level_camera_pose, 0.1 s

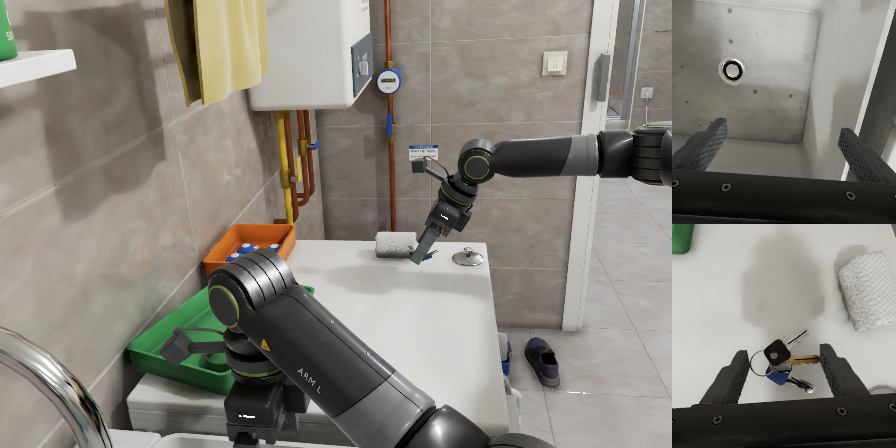R 135 494 1039, -47 87 16, 31 0 95, 69. L -97 476 490, 0 100 0, 18 0 98, 110. Camera 573, -2 38 92, 100 6 0
R534624510453587516531500595069 L476619372500600500518500598110

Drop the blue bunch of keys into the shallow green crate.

R531622509453587516532500595059
